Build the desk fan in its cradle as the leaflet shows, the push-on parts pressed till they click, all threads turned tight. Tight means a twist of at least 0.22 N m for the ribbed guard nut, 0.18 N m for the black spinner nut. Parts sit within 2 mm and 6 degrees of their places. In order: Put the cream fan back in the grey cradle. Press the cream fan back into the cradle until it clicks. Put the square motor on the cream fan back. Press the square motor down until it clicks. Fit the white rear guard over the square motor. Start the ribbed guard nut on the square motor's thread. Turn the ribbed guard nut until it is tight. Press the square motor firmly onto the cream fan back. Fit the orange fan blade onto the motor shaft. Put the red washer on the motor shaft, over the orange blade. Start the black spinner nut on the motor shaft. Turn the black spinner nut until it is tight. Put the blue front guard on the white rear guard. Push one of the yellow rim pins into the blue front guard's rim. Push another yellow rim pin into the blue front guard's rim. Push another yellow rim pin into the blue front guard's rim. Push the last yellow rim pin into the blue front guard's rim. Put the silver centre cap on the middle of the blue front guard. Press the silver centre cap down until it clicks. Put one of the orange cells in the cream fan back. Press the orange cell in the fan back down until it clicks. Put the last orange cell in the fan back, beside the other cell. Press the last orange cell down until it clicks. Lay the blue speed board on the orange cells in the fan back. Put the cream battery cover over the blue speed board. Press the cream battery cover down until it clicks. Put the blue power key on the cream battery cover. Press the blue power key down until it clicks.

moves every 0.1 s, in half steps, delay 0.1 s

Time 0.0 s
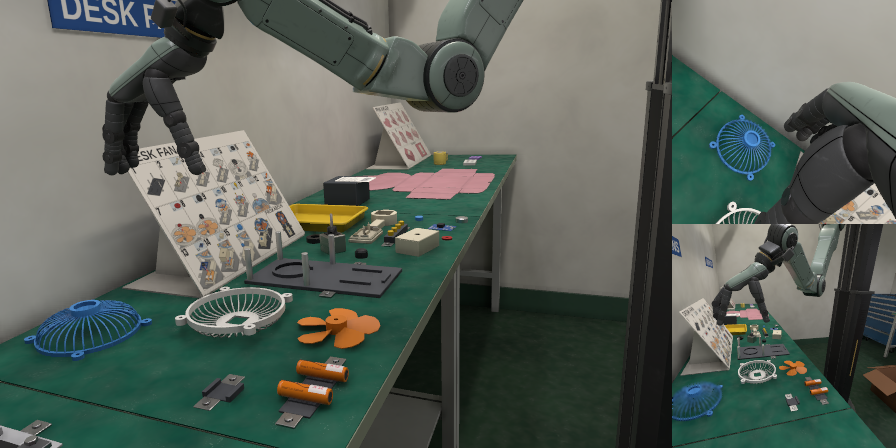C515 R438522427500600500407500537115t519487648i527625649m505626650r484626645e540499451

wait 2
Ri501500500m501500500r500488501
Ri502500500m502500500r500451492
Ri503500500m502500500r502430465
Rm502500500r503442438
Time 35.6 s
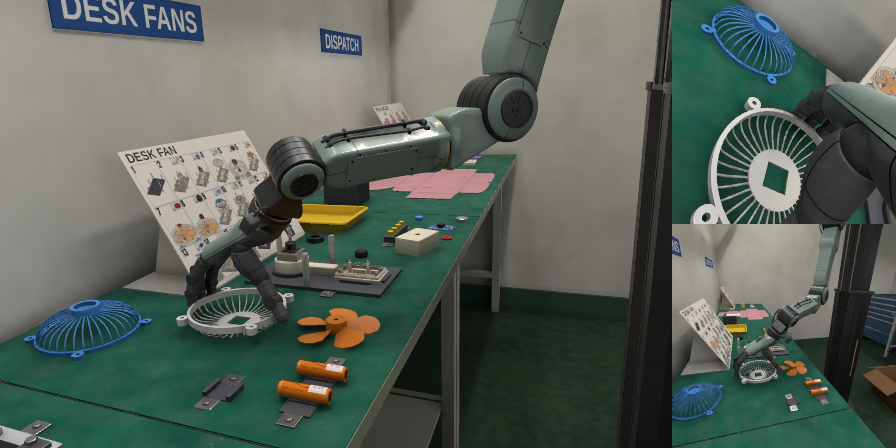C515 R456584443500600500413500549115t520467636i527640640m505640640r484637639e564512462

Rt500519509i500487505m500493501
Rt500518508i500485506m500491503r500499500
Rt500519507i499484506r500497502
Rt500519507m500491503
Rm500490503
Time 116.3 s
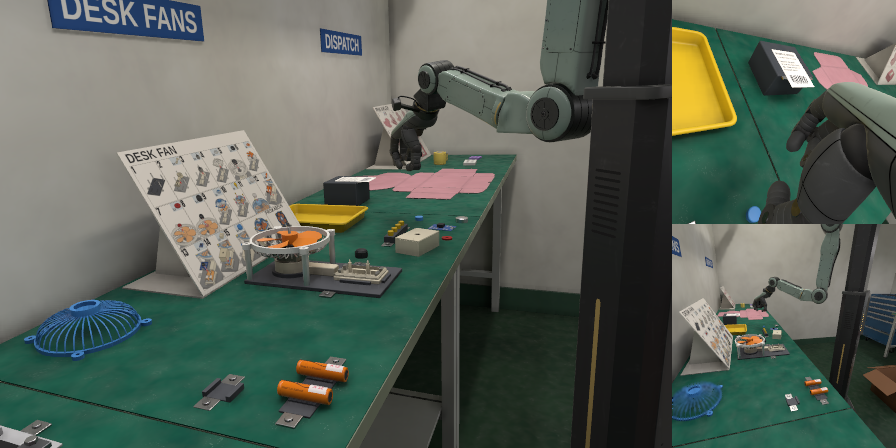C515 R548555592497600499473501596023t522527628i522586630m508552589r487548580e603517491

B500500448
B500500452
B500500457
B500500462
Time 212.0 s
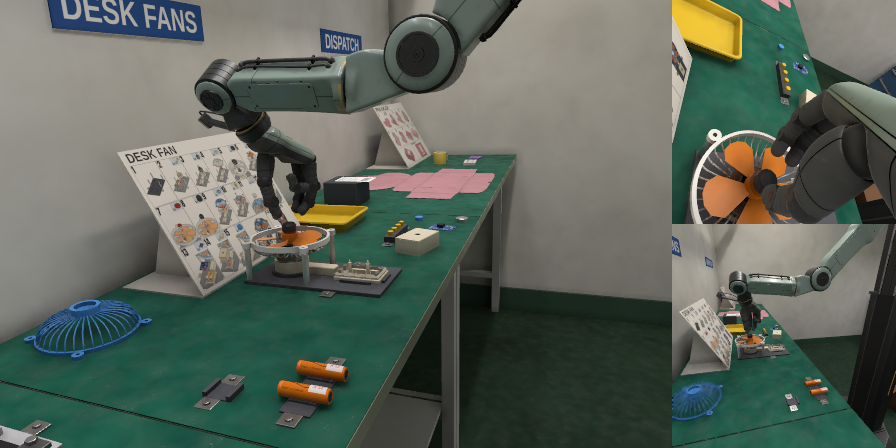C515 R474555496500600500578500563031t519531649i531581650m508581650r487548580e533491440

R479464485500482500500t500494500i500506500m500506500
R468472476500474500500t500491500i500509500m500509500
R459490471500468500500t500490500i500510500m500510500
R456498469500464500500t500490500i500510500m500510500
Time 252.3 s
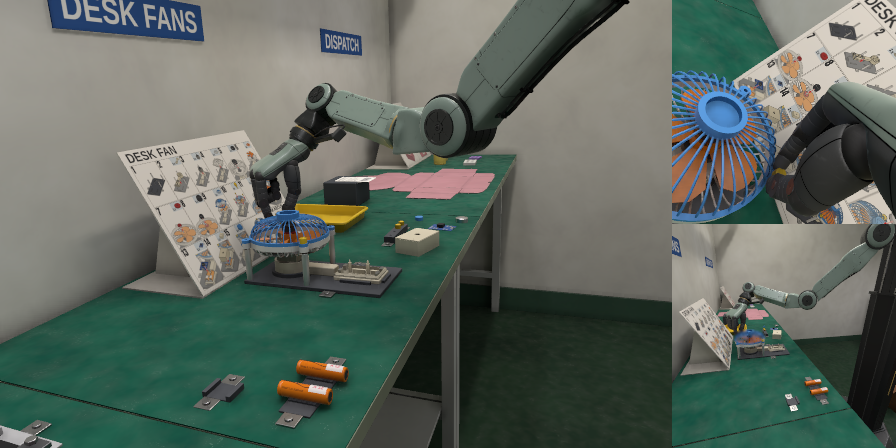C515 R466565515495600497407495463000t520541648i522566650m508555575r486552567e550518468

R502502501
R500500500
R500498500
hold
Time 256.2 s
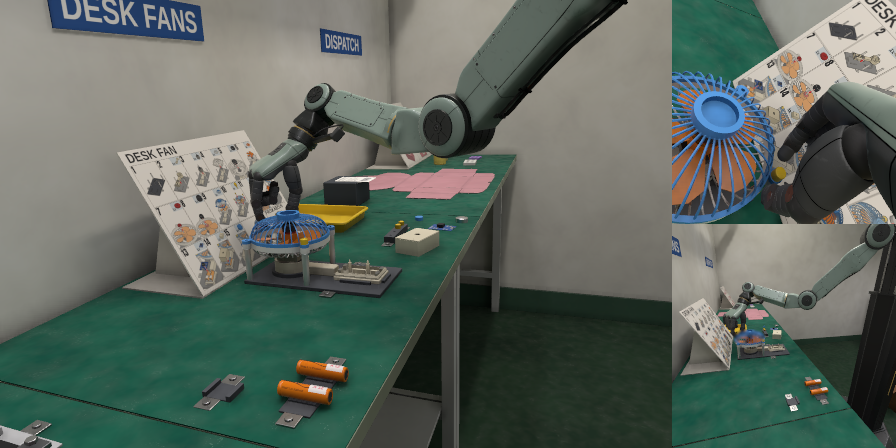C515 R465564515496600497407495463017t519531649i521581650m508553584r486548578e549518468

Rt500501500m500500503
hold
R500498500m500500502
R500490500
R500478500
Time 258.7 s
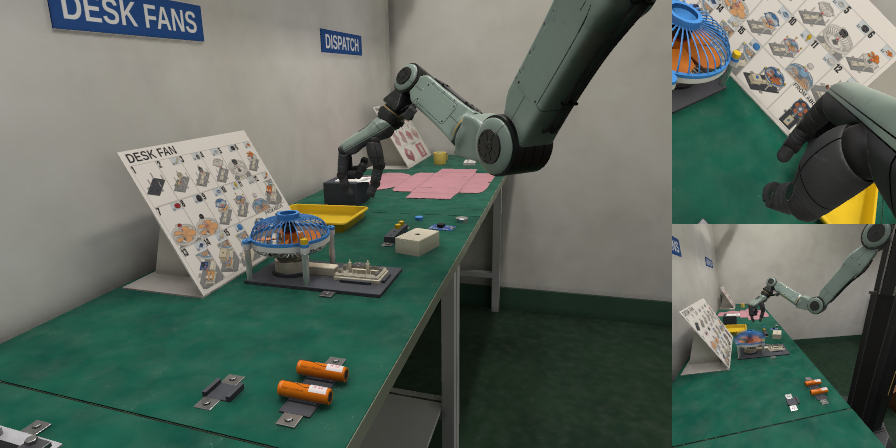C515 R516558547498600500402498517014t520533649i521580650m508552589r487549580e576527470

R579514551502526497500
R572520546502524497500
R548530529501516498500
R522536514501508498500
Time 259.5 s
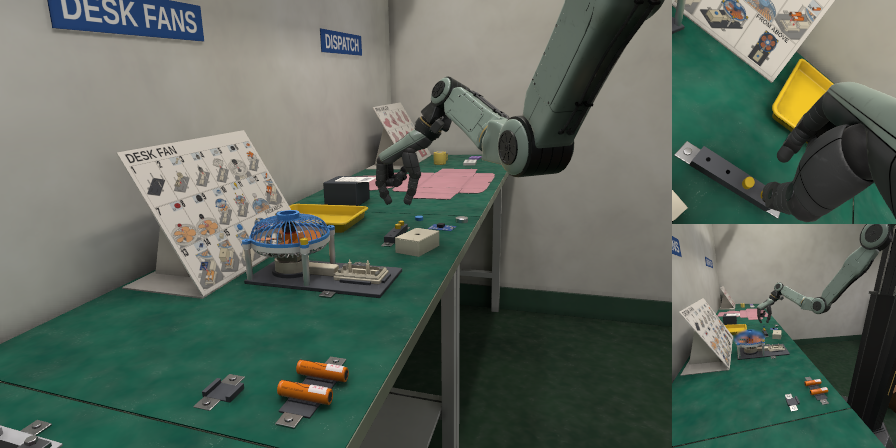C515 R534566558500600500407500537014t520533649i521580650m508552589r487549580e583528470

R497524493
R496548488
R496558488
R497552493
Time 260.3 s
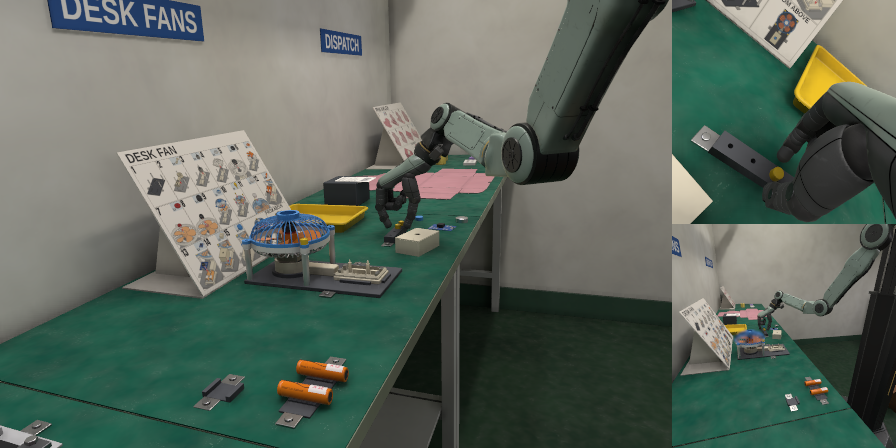C515 R533581556500600500407500537014t520533649i521580650m508552589r487549580e583531466

hold
Rt500502500i500497500
Rt500505500i500494500
Rt500505500i500494500
Rt500505500i501493500
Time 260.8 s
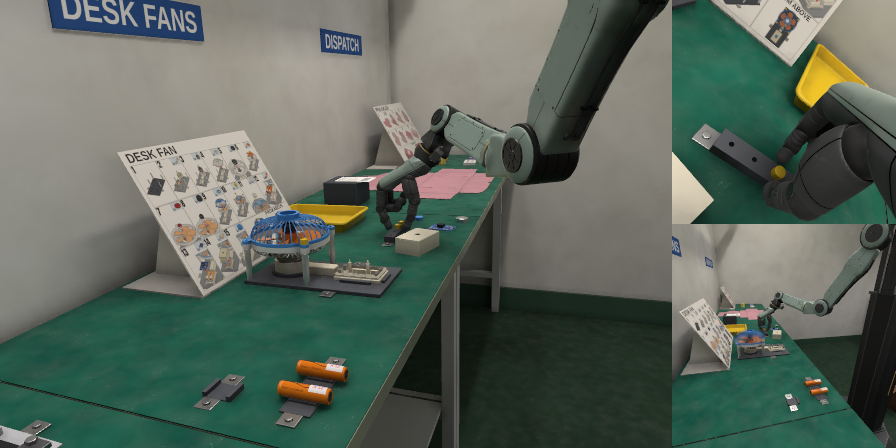C515 R533581556500600500407500537008t520537649i521575651m508552589r487549580e583531466

Rt500504500i501493500
Rt500501500i501497500
Rt500506498i501492497m500500499r500500499
R501502498m500500497r500500497
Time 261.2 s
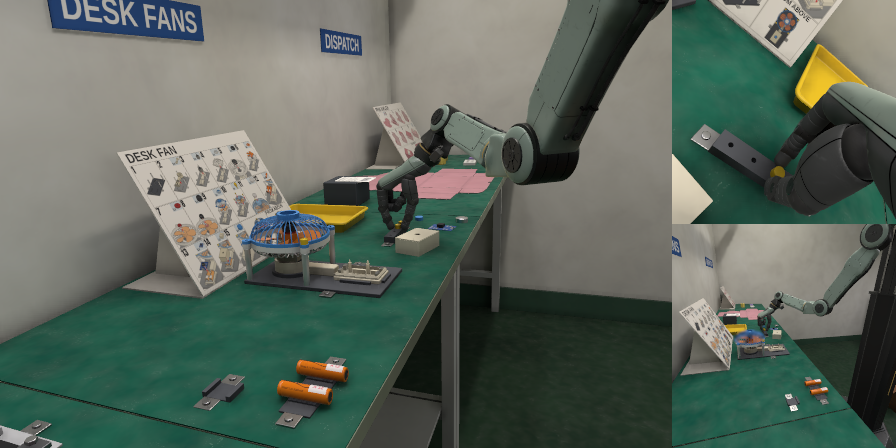C515 R533581556500600500407500537004t520539649i521572651m508552589r487549579e583531466

Rt500508498i501491497
Ri501492498m500500497r500500497
Rt501508498i502491498m500500497r500500498
Rt501508498i502490497r500501498
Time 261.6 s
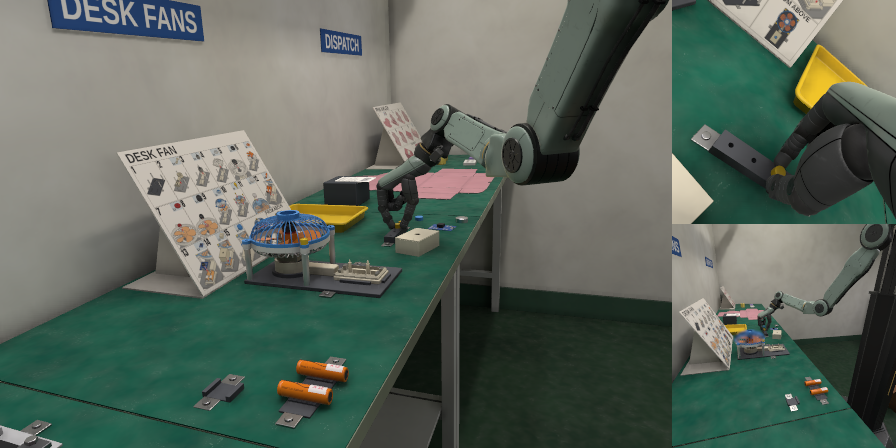C515 R533581556500600500407500537000t519542648i522570650m508552585r487549576e583531466

Rt501509498i502489497m500500498r500501498
R501500498t501510497i501488496m500500498r500501498
R501488498t502511497i502487496m500501498r500500498
R500474500t502512496i502486495m500501498r500500498
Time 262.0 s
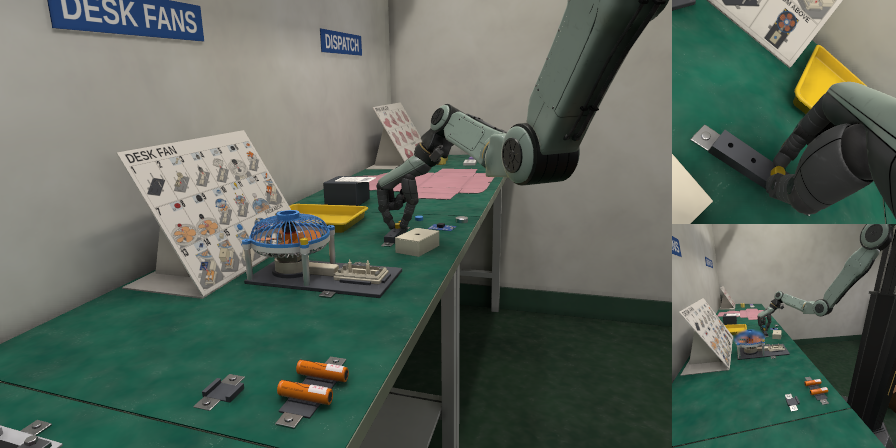C515 R533580556500600500407500537000t519542648i522569650m508553582r487550573e583531466

R498458499t502513496i503485495m500500498r500500498
R496446495t502512497i502487496m500500497r500501497
R483432485500504500500t501510498i501490497m500500496r500501497
R467424473500510500500t502512497i502488496r500501497
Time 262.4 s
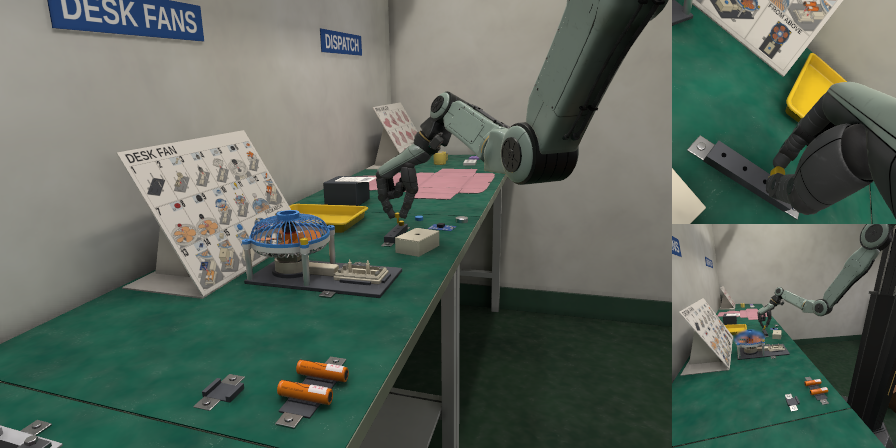C515 R532568555500600501408500538000t519541649i522569650m508553579r487551570e582531466

R446438453499514502500t502515495i502486495m500501497
R431456440499518502500t503517494i503483494r500501499
R424472433500522500500t503519493i503481492
R422478432500522500500t503520493i503479492
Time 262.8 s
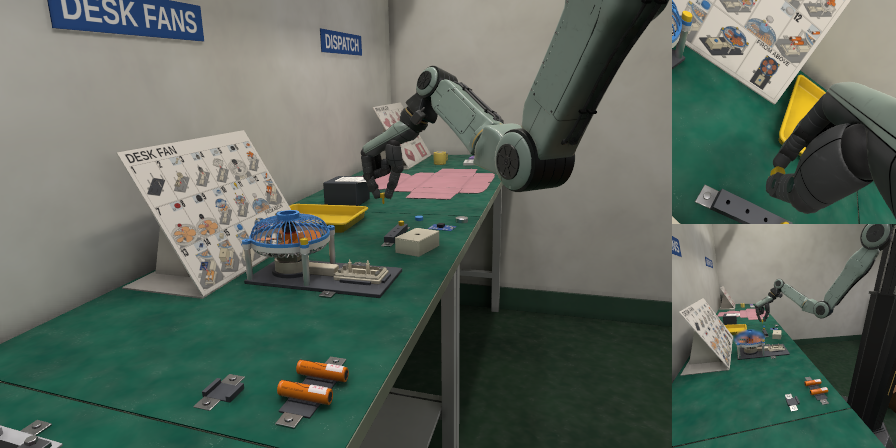C515 R518557543499600501414499551000t520542648i522569650m508554576r486552568e577535458

R422482432499522502500t503521492i503478491
R422482432499522502500t503522492
R422482432500522500500
R421480431502522501500
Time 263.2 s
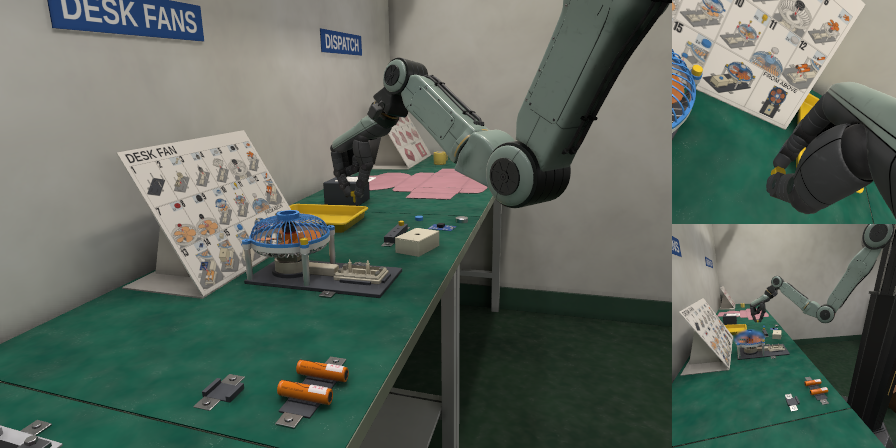C515 R503554529499600501423499563000t519543648i522568650m508554576r486552568e571537449

R421480431501522503500
R422480432501522503500
R422480432500520500500
R422480432500520500500
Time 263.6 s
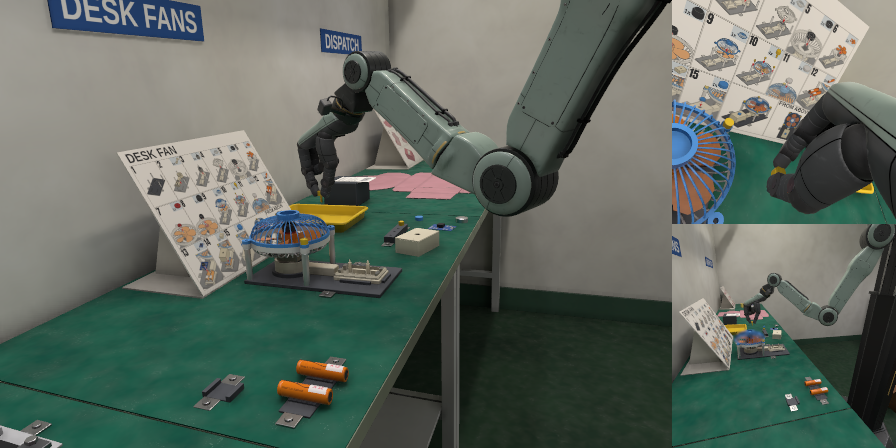C515 R485550514498600502435497576000t519543648i522568650m508554576r486552568e562537442

R422482432502522501500
R421482431502522501500
R421486431500522500500
R424496433500522500500
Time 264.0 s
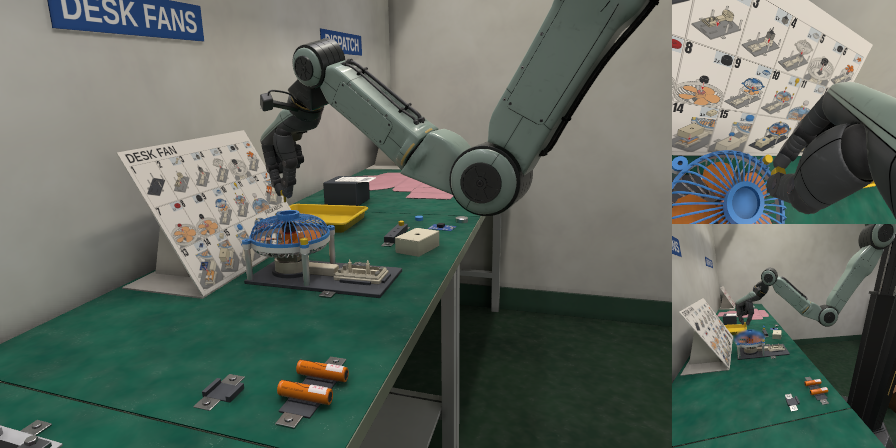C515 R468545499498600503449496586000t519543648i522568650m508554576r486552568e551533437

R437524443502518501500
R451550458502512501500
R472560476500508500500
R489552491
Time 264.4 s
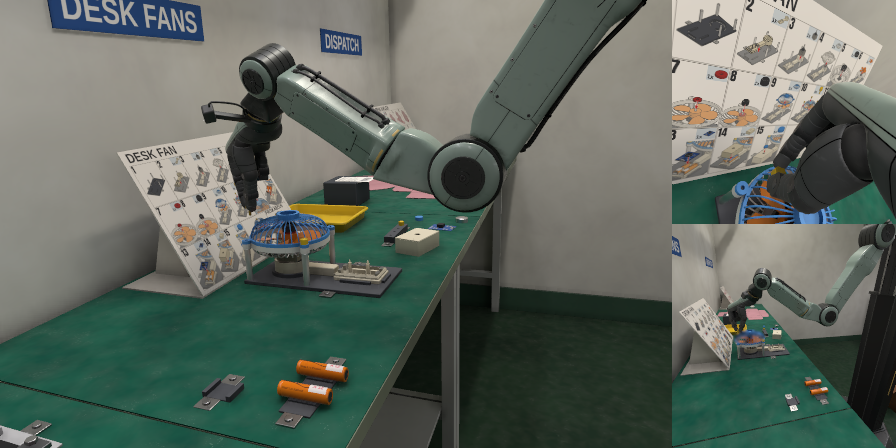C515 R455552488499600504460496592000t519543648i522568650m508554576r486552568e545532432

R499530497
R503510499t504518494i503481493r500500499
Rt504516495i503483494
Rt504509497i502490496m500500499
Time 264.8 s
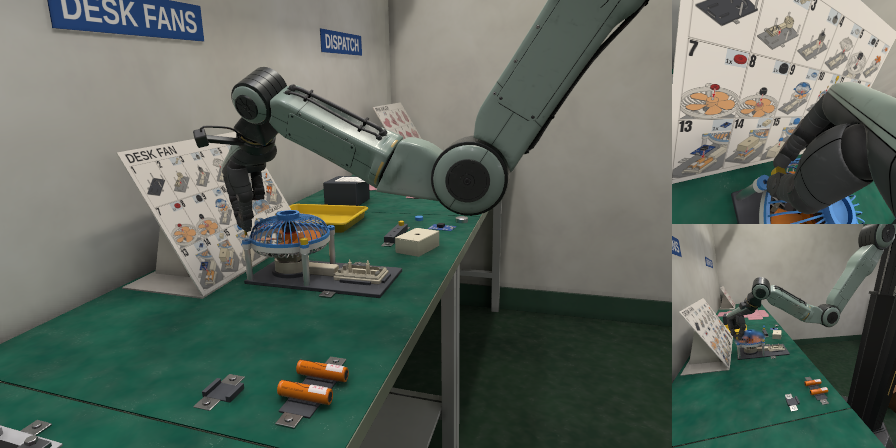C515 R454558487499600504461496592000t520542648i522569650m508554576r487552567e547533431

hold
R499506502i501490497
R499514502497500501500t501510497
R500514500
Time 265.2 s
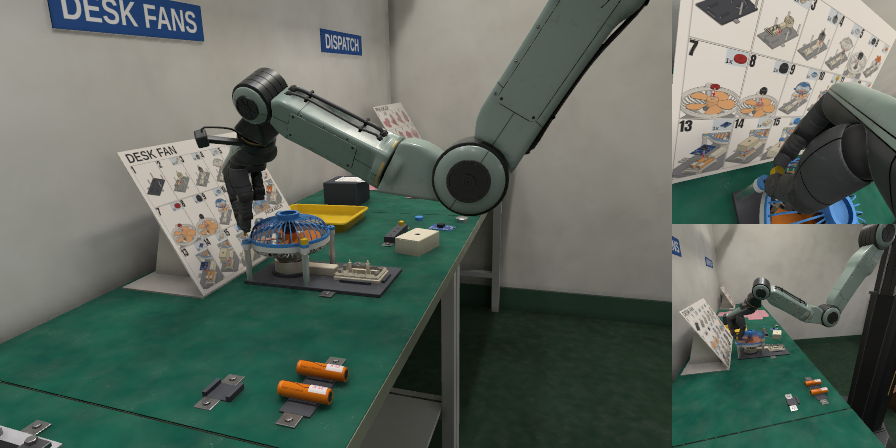C515 R454560487499600503461496592001t521542648i521569650m509554575r487552567e547533431

R500510500
R501506498
hold
R500500500
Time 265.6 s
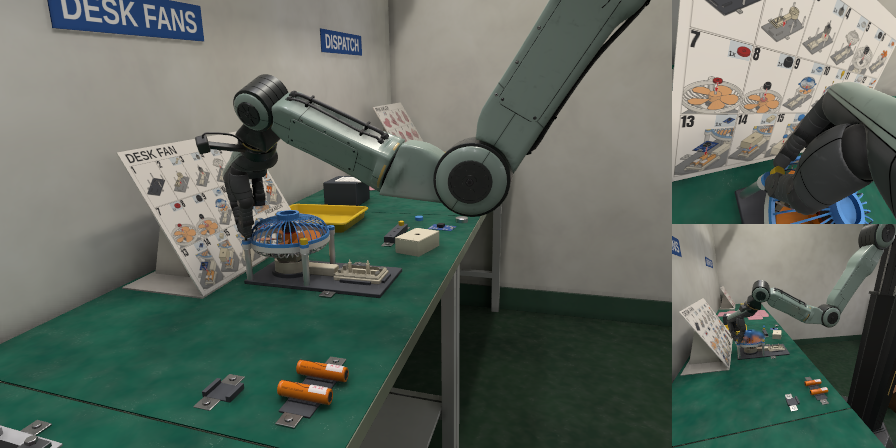C515 R454561487498600503461497592001t521542648i521569651m509554575r487552567e548533431

hold
R500502500
R500506500501500498500
R500510500
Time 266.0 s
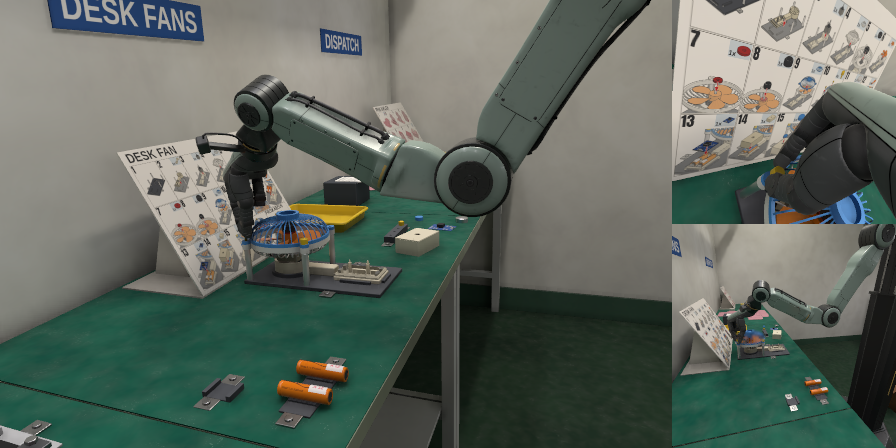C515 R454561487499600503461497592001t521542648i521569651m509554575r487552567e548533431

R500508500501500498500
Rt500512497i502487496m500500501
Rt501514496i503485495
Rt501516495i503483493
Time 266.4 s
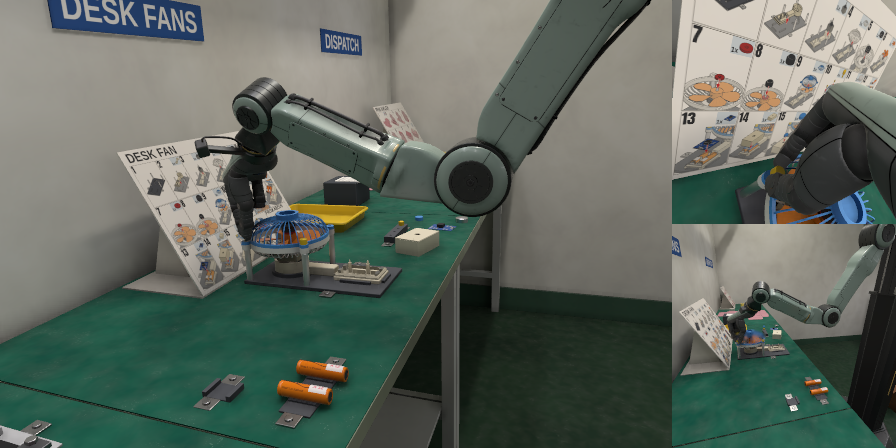C515 R454562487499600504461496592001t521542648i521569651m509554575r487552567e547533431

Rt502522492i504477490r500500501
Rt504533486i506468484
R500502500t504531487i506470486
R500506500t503523491i504477490m500500499r500500499
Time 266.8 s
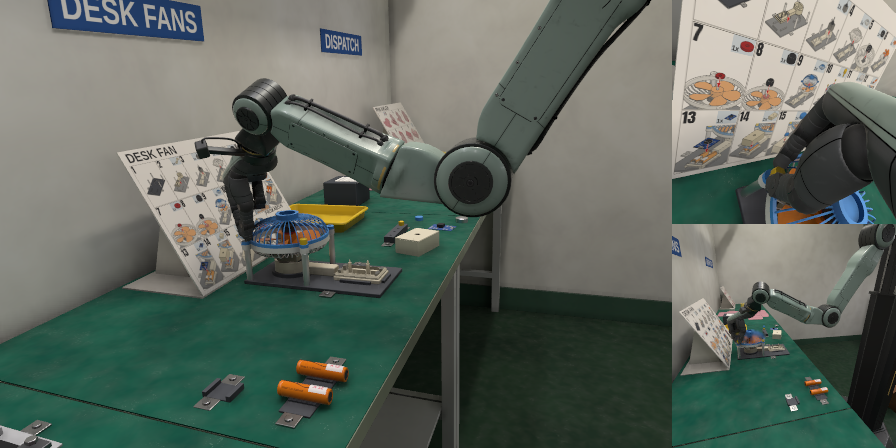C515 R454562487500600504461497592000t520542648i522568650m509554576r486552568e547533431

R500508500t502516495i503484494
R502510501t502518494i503482493
R502516501t503522492i504478491
R500518500t504525490i505475489
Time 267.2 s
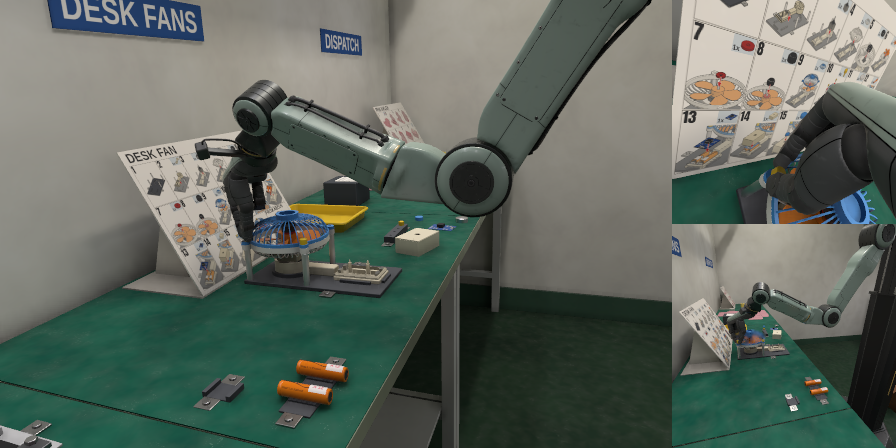C515 R454563487499600504461496592000t519542648i522568650m509554575r487552567e548533431

R500520500t504529488i505472487
Rt505532486i506468484m500500501
Rt506535484i507465482
R502508501
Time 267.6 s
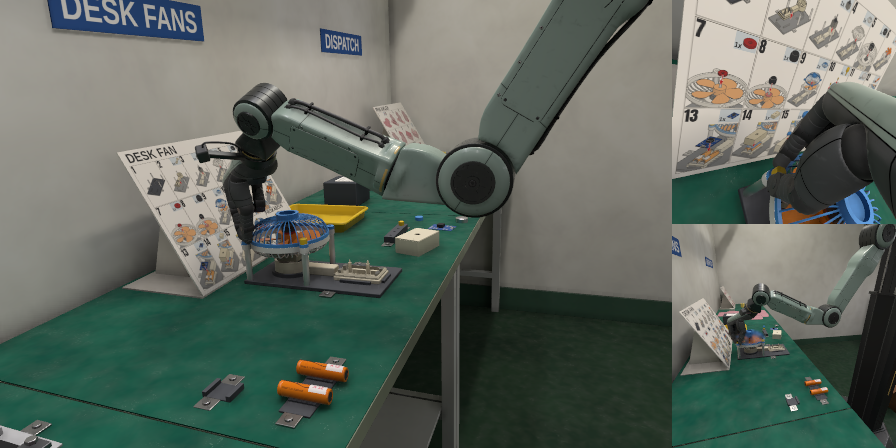C515 R454565487499600504461496592000t519543648i523568650m509554575r487552567e548533431

R503502502
R503500502
R502498501
hold
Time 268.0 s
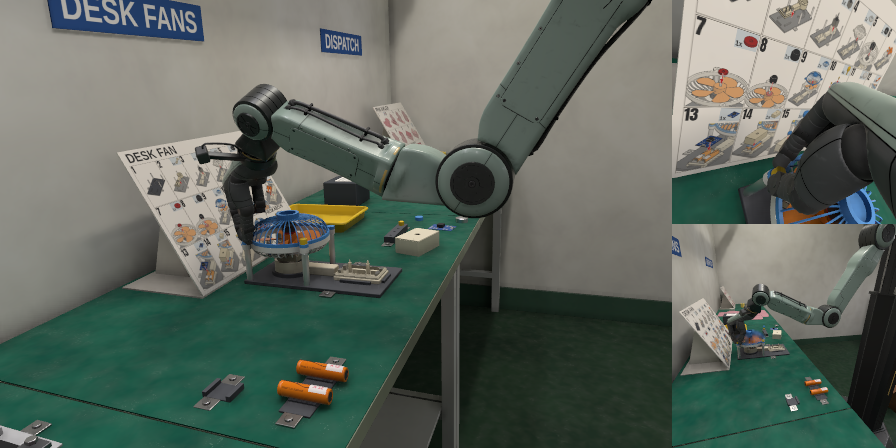C515 R454564487499600504461496592000t519543648i522568650m509554576r487552567e548533431

hold
Rt506529488i505471486m500500499
Rt505522492i503478491m500501498r500501499
Rt505516495i502484494
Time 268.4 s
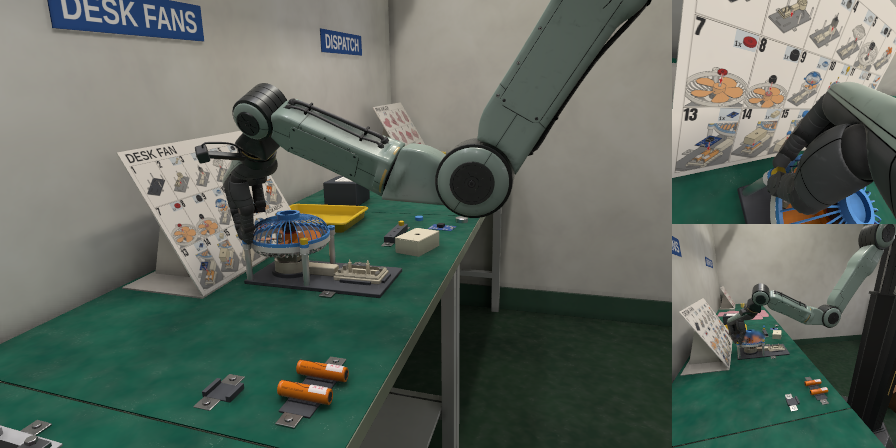C515 R454564487500600504461496592000t519543648i522568650m509554575r486552566e548533431

Rt505518494i503482493
Rt502509497i501491497m500499501
Rt499501500i500499500
Rt499500500i500501500r500500501
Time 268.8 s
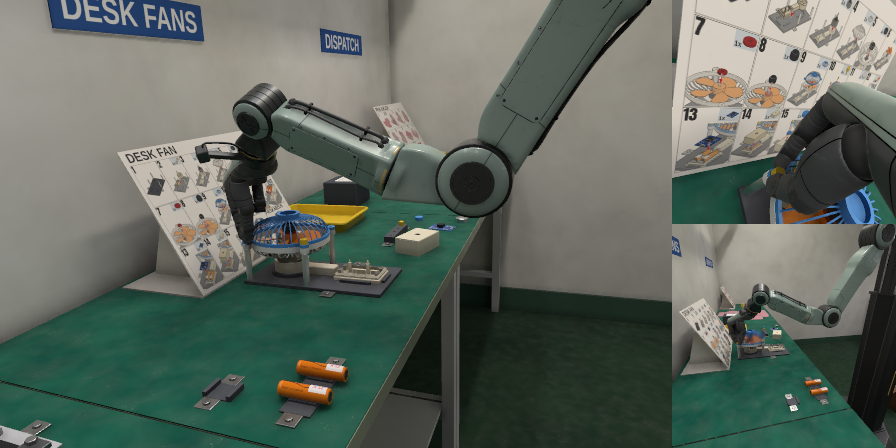C515 R454564487500600504461496592003t519540649i521570650m509554575r487553566e548533431

Rt499500500
Rt500500499i500501499
hold
Rt500496500i499505500r500499500
Rt500491500i498510500m500497504r500498505
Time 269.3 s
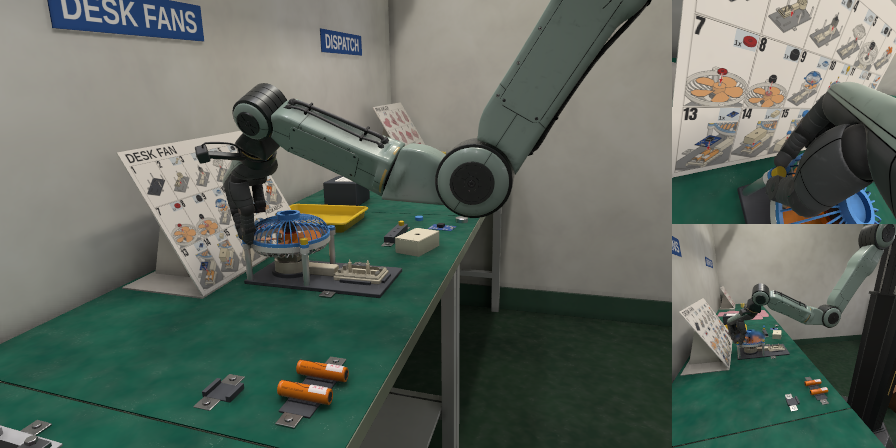C515 R454564487500600504461497592007t519538648i521573650m509554575r487552567e548533431

Rt500491500m500499509r500498506
Rt500496500i499505500m500499506r500499506
Rm499503506r500499506
Rm499500506r500499506
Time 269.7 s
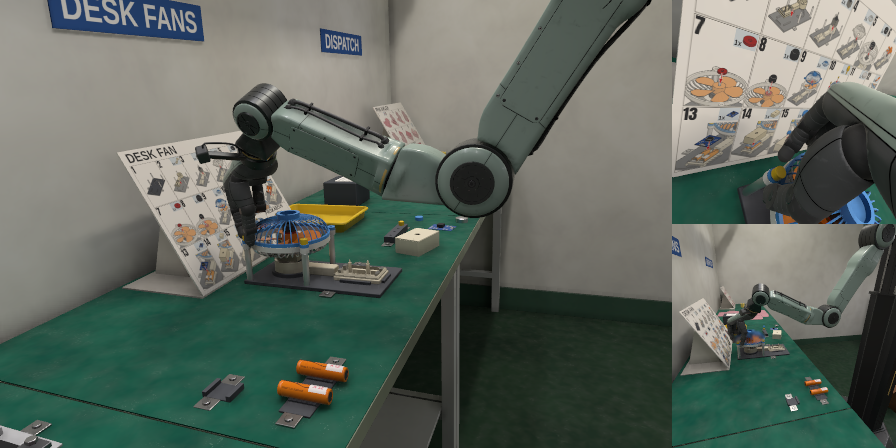C515 R454564487500600504461497592016t519532648i520581650m508553583r487550574e548533431

Rm499500506r500498505
R500498500m500499504r500499503
hold
hold
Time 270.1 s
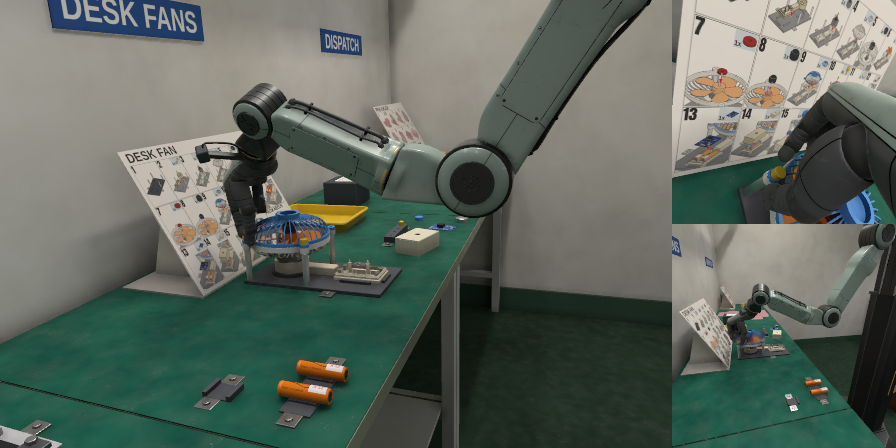C515 R454564487500600504461496592015t519532648i520581650m508552589r487548580e548533431

R500492500
R500478500
R500470500
R500472500
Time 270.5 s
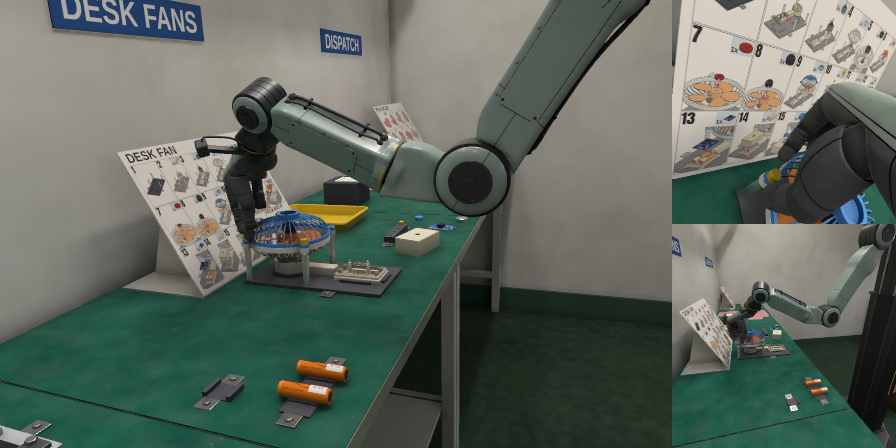C515 R454560487499600504461496592015t519532648i520581650m508552589r487548580e547533431

R500480500
hold
hold
hold
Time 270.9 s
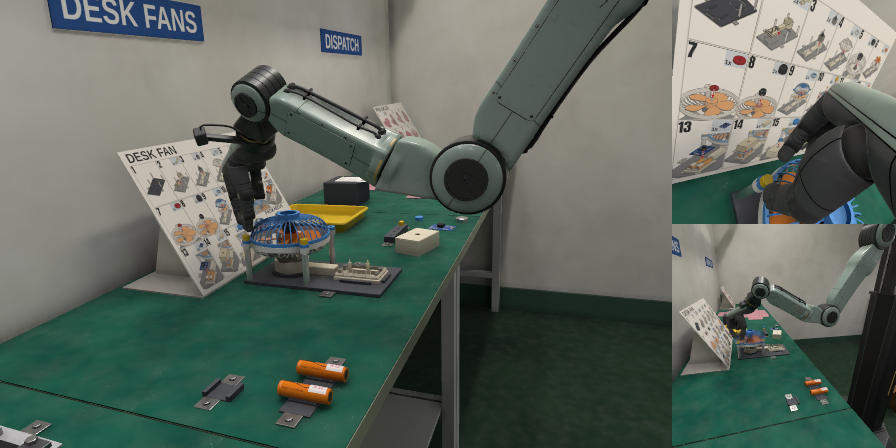C515 R454558487500600504461496592015t519532648i520581650m508552589r487548580e546532432

hold
R509472505t501500500i500499500
R517448515500496500500t501505499i501494499m500500499r500500499
R538454537500490500500t501500500i500499500m500500501r500500501
R561476558498484499500t501505499i501495499m500500499r500500499
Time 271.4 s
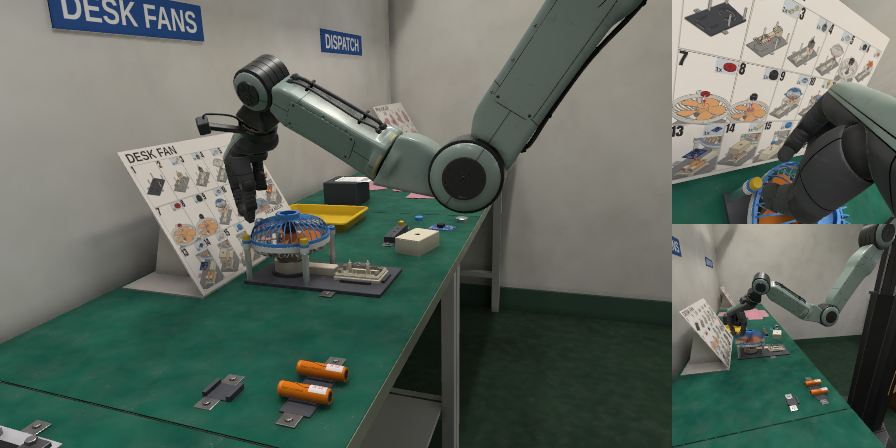C515 R457550490499600504458496591012t520534648i521578650m508552589r487548579e547532434

R572492570498480499500t500498501i500502501m500500501r500500501
R576502572498478499500
R574508571500480500500
R574508571500480500500i499501500
